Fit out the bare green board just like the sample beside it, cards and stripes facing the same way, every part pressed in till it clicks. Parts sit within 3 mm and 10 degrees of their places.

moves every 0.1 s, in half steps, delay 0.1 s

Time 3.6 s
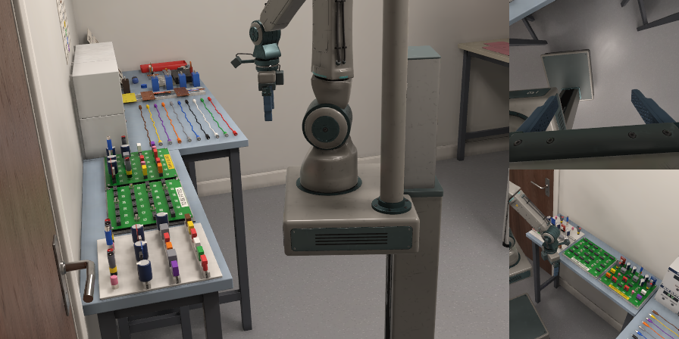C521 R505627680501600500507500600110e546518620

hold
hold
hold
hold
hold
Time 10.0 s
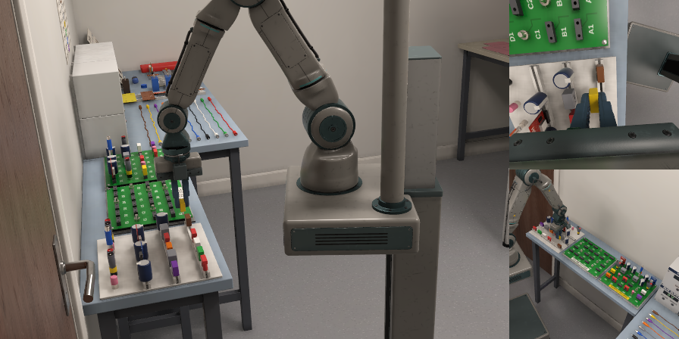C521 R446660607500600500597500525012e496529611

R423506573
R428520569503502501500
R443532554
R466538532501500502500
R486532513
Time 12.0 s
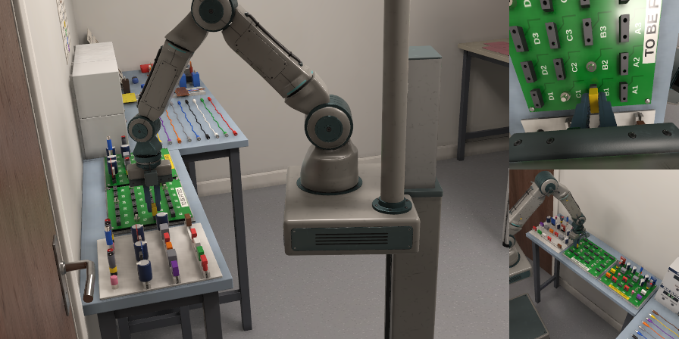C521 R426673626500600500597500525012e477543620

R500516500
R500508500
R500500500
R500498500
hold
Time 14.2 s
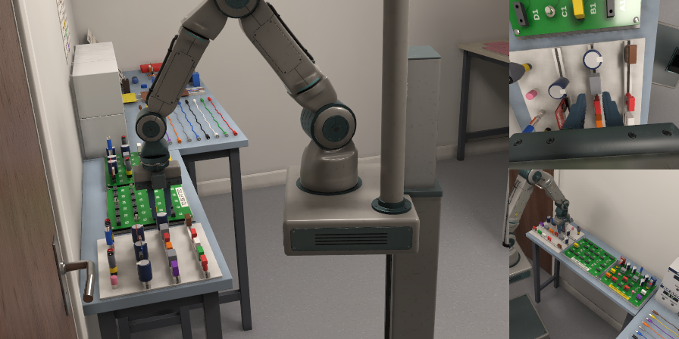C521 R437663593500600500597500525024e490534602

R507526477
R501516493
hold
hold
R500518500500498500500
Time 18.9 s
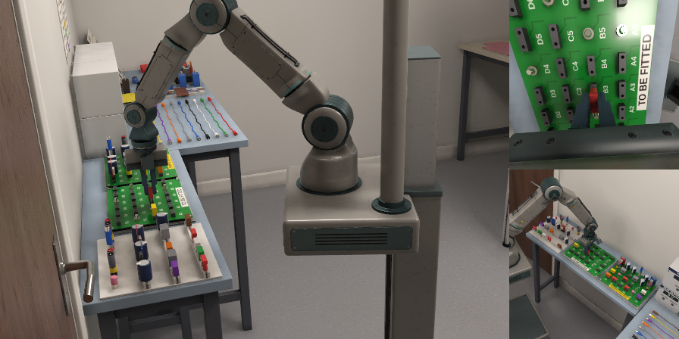C521 R420670648500600500597500525011e476546631

R500518500
R500516500
R500518500
hold
hold
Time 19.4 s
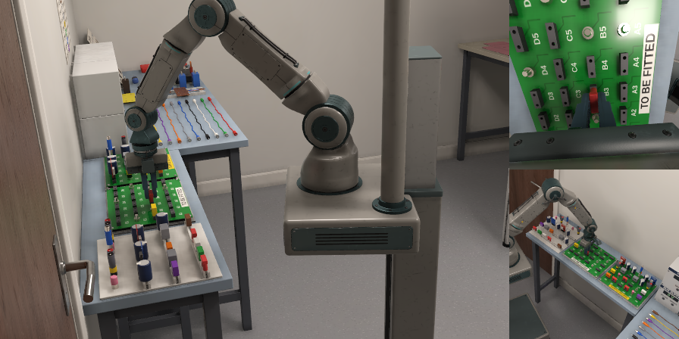C521 R420673648500600500597500525011e474547631

R500508500
R500498500
hold
R500496500
hold
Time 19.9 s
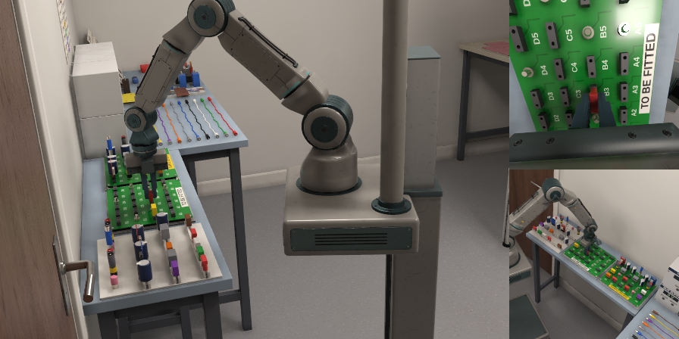C521 R420673648500600500597500525011e474547631

hold
R500496500500502500517
hold
R502498499500500500500
hold
R500490500
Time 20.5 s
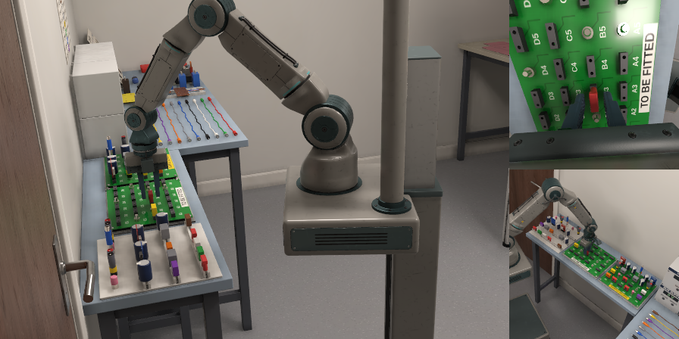C521 R420673648500600500597500524028e475547631

R499468498
R496452480
R489450450
R482460419e513480459
R477472399e505488452
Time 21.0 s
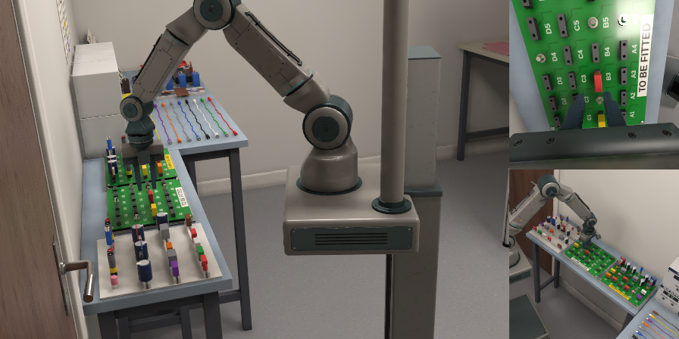C521 R418663642500600500597500524028e478543627

R473482389e498496446
R472490388
R474496387500498500500
R475500389
R474506387
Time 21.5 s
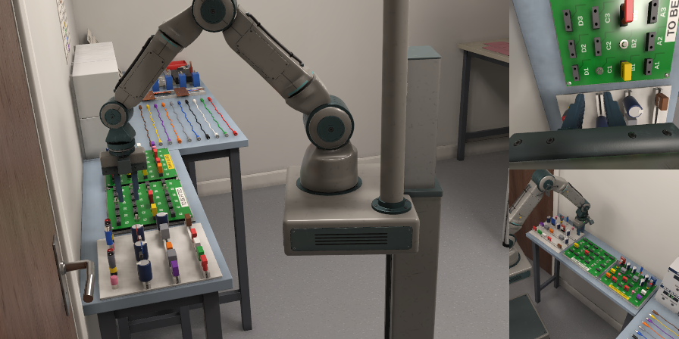C521 R412660613500600500597500525028e478542613

R472510388
R476516395
R479522409
R485532437
R492542471
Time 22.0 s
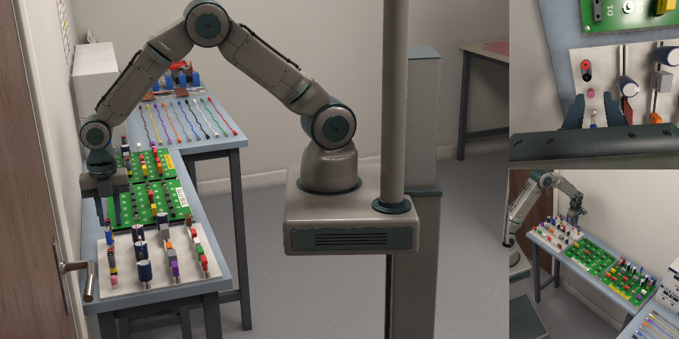C521 R406664587500600500597500525028e473548599

R498538495
R501522502
hold
hold
R500500500
hold
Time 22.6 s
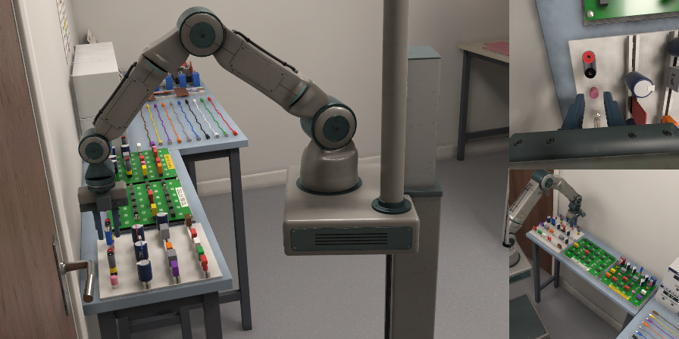C521 R405670585500600500597500525028e470552597

hold
R500518500
R499536498
R499540498
R499532498
R503516501
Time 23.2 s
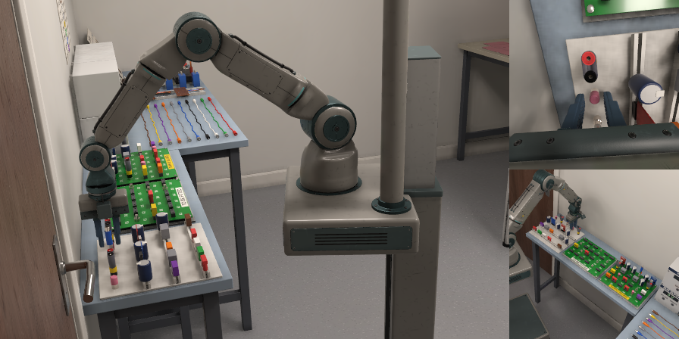C521 R405676585500600500597500525028e467555596

hold
R500500500
hold
R500500500500498500472
hold
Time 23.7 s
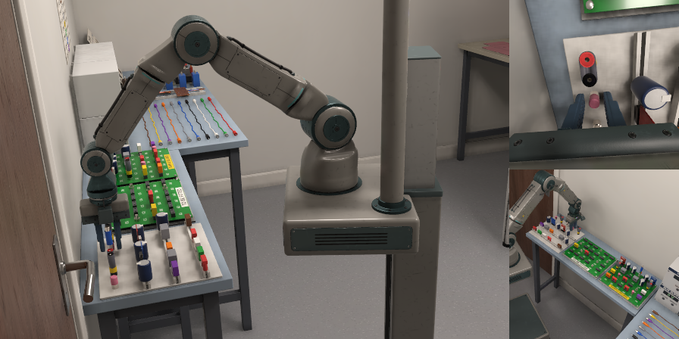C521 R405678585500600500597500525028e466556596

R500500500500500500500
hold
R500496500
R501478502
R501458502
R500434500
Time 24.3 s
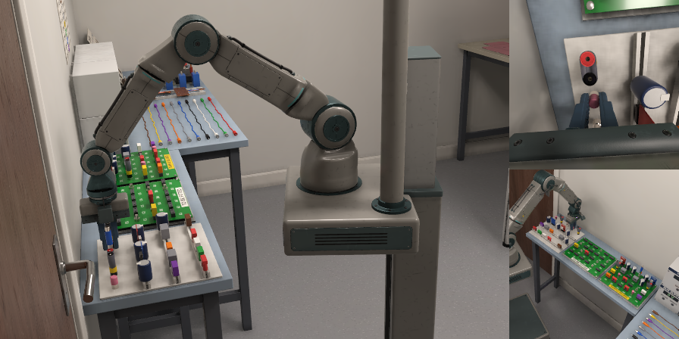C521 R405677585500600500597500525014e467556596

R502420504
R506428528
R514448557e527464541
R519466588
R524476605
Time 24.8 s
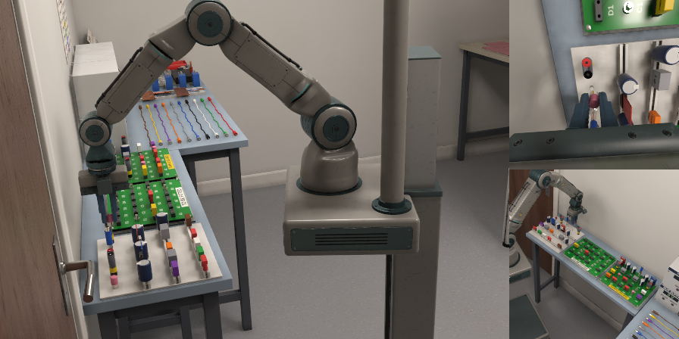C521 R407660590500600500597500526014e475546600

R528486612
R528492612
R526496613
R526498613
R528500612500502500500
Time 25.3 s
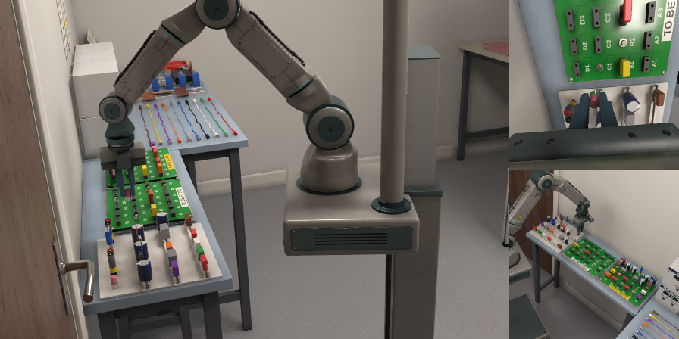C521 R413656618500600500597500526014e480540615

R528500612
R528502612
R526504613502500499500
R525510611
R527516611
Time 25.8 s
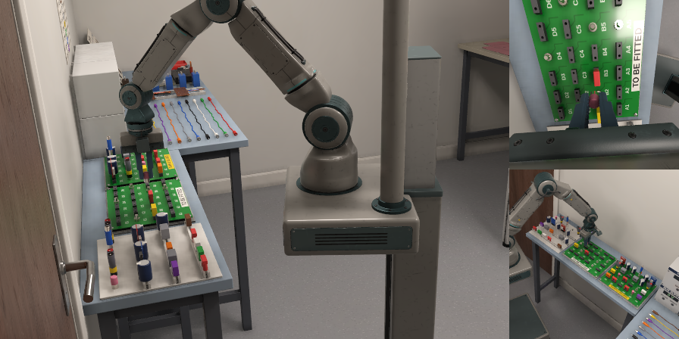C521 R420657647500600500597500525014e483539628

R527524606
R522532595
R515540563
R508540534
R503526512
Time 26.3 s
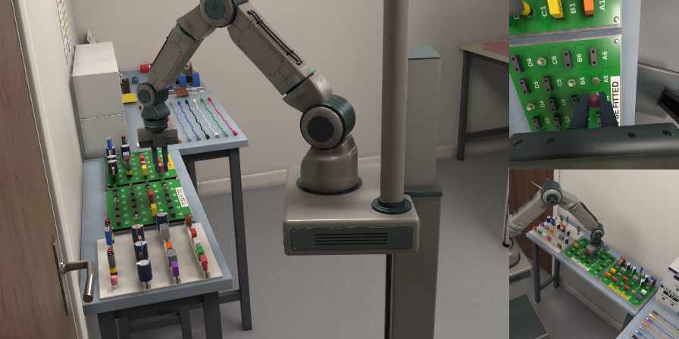C521 R426664672500600500597500525014e481544641

R499512503
hold
R500500500
hold
hold
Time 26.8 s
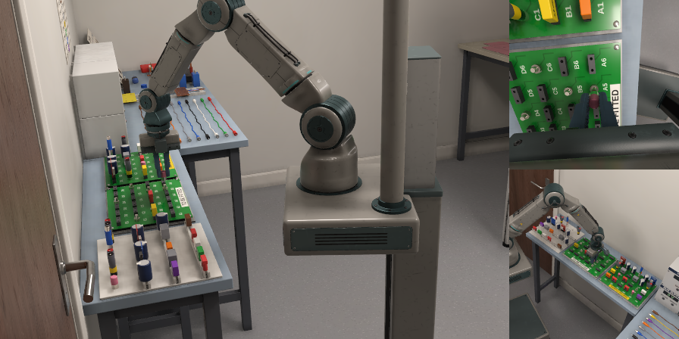C521 R426667674500600500597500525014e480546642

R499508498
R499514498
R499518498
R500516500
R500514500
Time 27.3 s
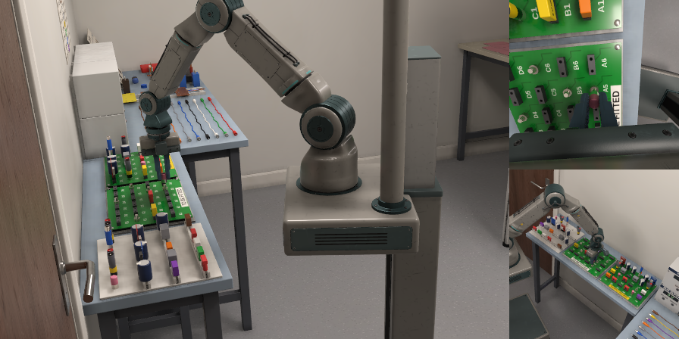C521 R426670673500600500597500525014e479547643

R500514500
R500514500
R500514500
R500514500
R500516500
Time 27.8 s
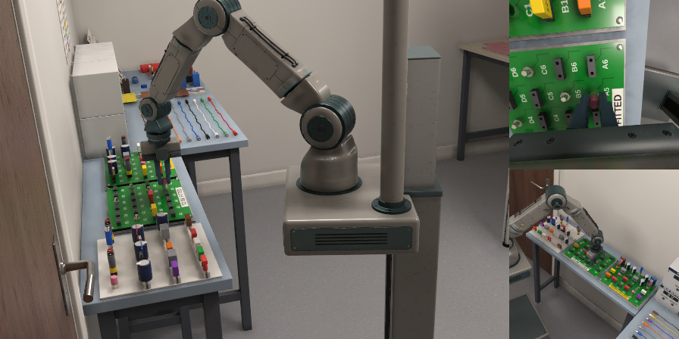C521 R426673673500600500597500525014e477549644

R500518500
R500516500
R500506500
R500498500
R500496500
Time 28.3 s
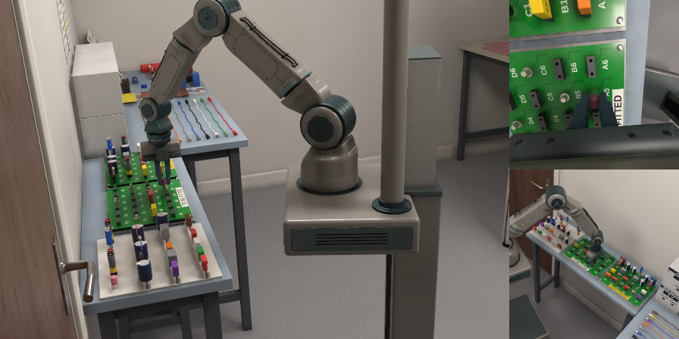C521 R426674673500600500597500525014e477549644

hold
hold
R500494500500500500510
hold
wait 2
R500490500
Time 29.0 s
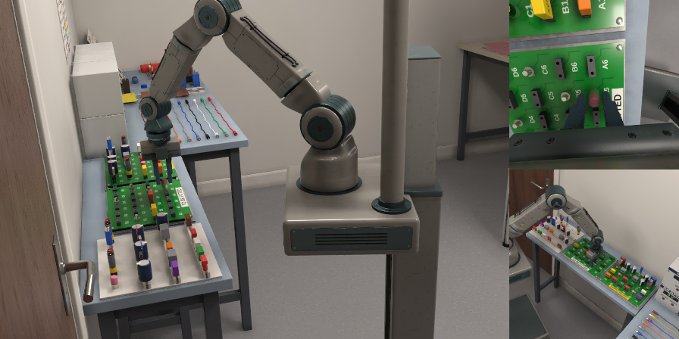C521 R426673673500600500597500525024e477549644

R501472497e516484502
R505458482e524472490
R516458458
R525466428
R531476407
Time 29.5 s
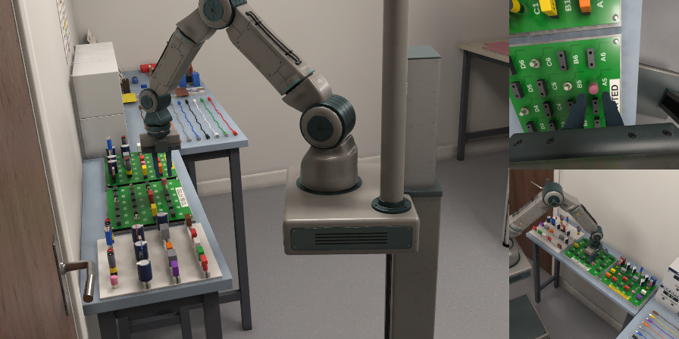C521 R427666670500600500597500525024e481544641

R534484400
R535490397
R537494396
R537496396
R537498396
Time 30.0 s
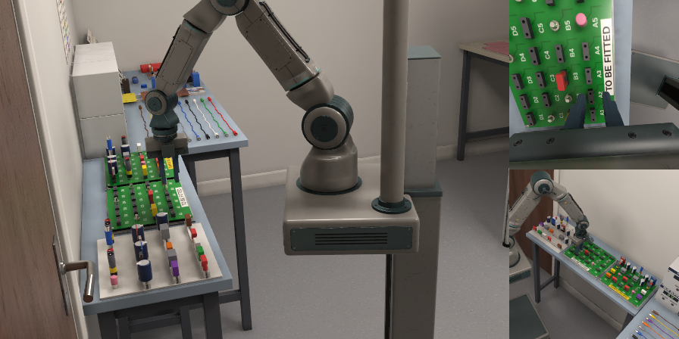C521 R436662644500600501597500525024e489534627

R535500397
R537502396497498499500
R535502397
R537502396
R535504395
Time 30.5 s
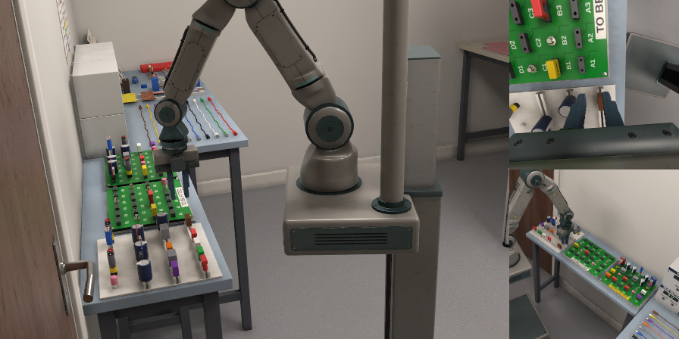C521 R446662618500600500597500525024e495530614

R535508397
R534512404
R527518423
R518524451
R508524474
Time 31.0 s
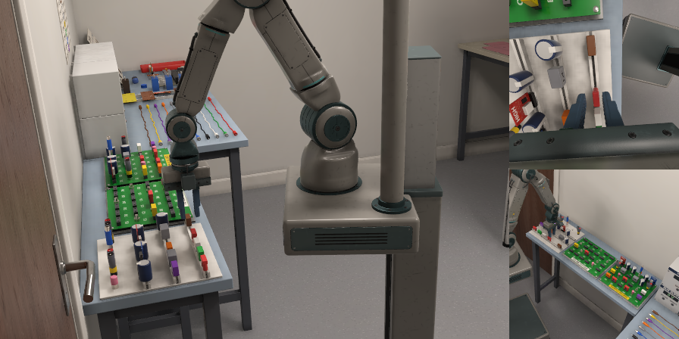C521 R455664593500600500597500525024e497529601

R503514492
hold
R500500500
hold
hold
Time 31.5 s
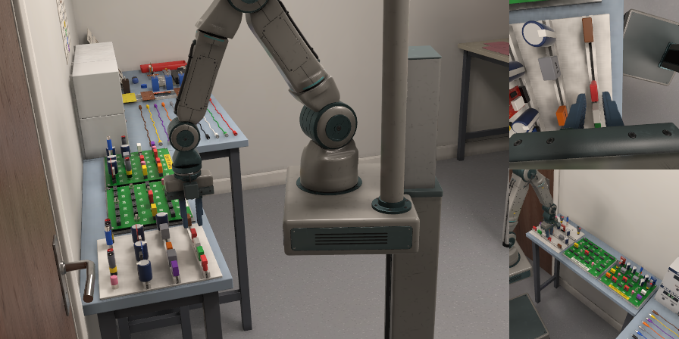C521 R456667590500600500597500525024e495531599

hold
R501518502
R500536504
R499540503
R501530502
R502516499
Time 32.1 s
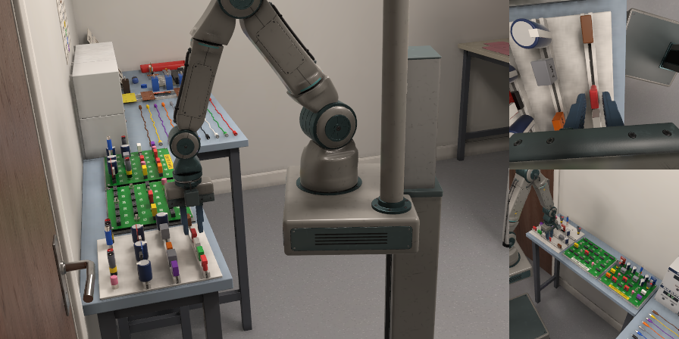C521 R456673590500600500597500525024e490534598

R500506500
hold
hold
R500500500500500500476
hold
hold
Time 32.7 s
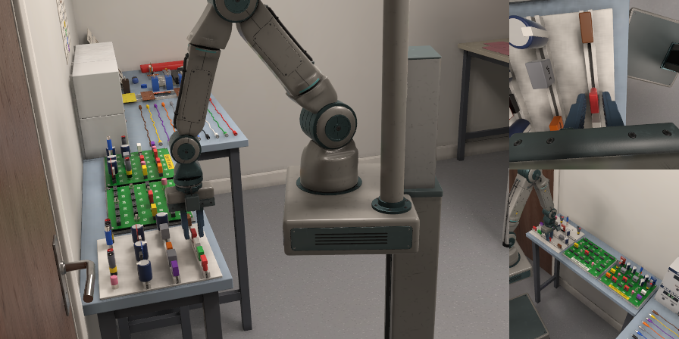C521 R456675590500600500597500525022e488535598

hold
R501490502
R499472503
R495456518
R485448541
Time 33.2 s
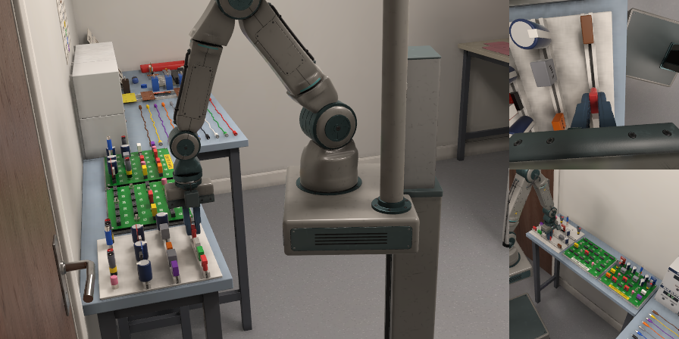C521 R456672590500600500597500526011e490534598

R473450569
R467460589
R465474599e503496557
R463484604
R461490605
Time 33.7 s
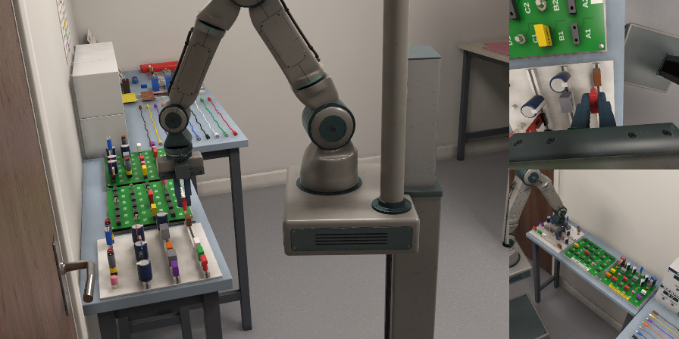C521 R448662610500600499597500526011e496529610

R461494605
R463498604
R463502604503502501500
R463504604
R462504602
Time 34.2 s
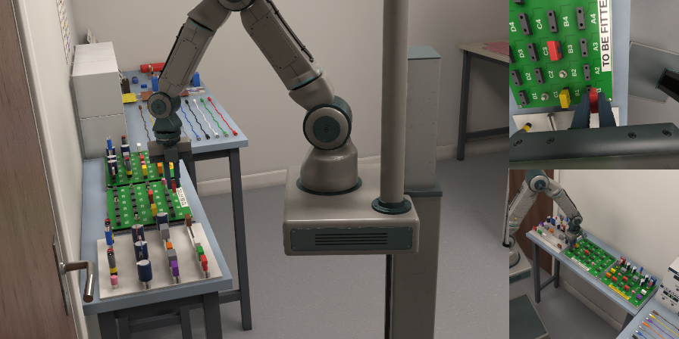C521 R438661637500600500597500525011e491532622

R463508599
R466512596
R471518578
R481524550
R491524524
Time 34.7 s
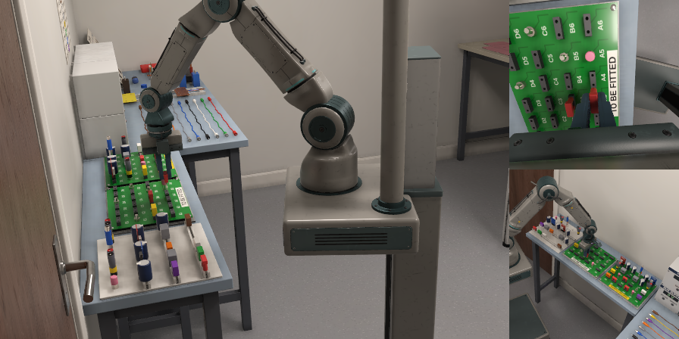C521 R429664660500600500597500525011e484540635

R497514508
hold
hold
hold
R500508500
R500514500
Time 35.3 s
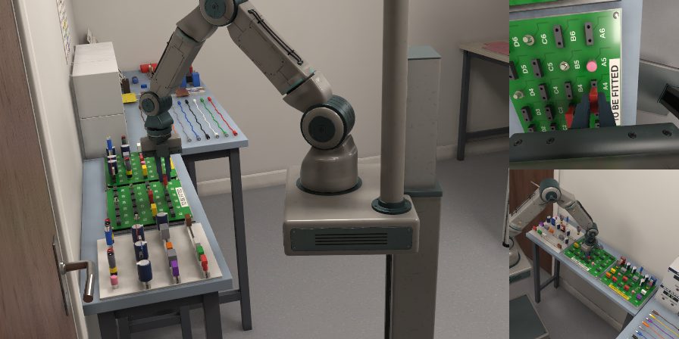C521 R429667662500600500597500525011e482542637

R500516500
R500516500
R502516499
R500514500
R500514500
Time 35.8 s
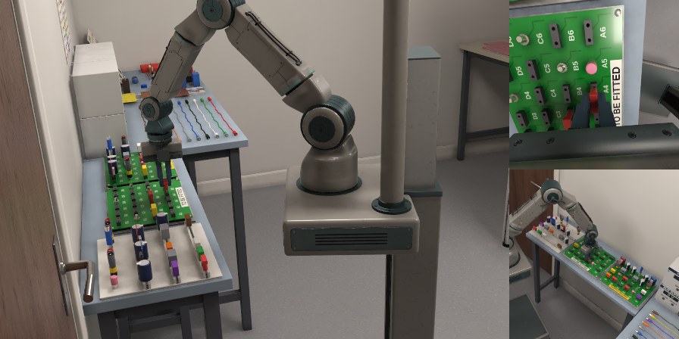C521 R429671662500600500597500525011e480544638

R500518500
R500518500
R500516500
R500516500
R500514500
